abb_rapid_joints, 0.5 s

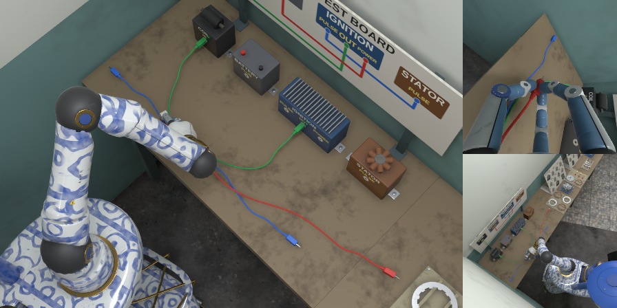R joints -21 41 -53 127 89 87 -93, 479 37 78, 36 74 -56, 90 -13 41, 7, tips 0 -15 146, 6 4 142, -8 9 145. Torso joints 493. Camera 6 -545 1550, 30 24 -92, 53 -85 -5
MoveAbsJ [-20.5,40.6,-53.4,127.0,89.3,87.2,-93.1], vmax, fine, tool0;
g_MoveTo 7.0;
Set_thumb [0.0,-14.9,145.9];
Set_index [6.4,3.5,142.5];
Set_middle [-8.1,9.1,145.3];
Set_torso [492.9];

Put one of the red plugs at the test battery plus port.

MoveAbsJ [-25.6,34.2,-56.5,132.0,103.7,76.0,-82.8], vmax, fine, tool0;
g_MoveTo 0.0;
Set_thumb [0.0,-8.3,142.8];
Set_index [5.6,2.6,142.2];
Set_middle [-3.2,1.2,141.5];
